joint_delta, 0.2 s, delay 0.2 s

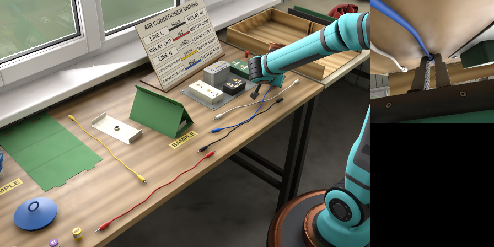R joints 15 -6 136 -67 51 114, 502 -287 15, 9 -77 -63, 99 11 0, 11. Base. Camera -52 1072 885, 47 -65 -60, -81 -58 0

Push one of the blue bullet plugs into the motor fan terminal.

R518479475572512428489 B500500500
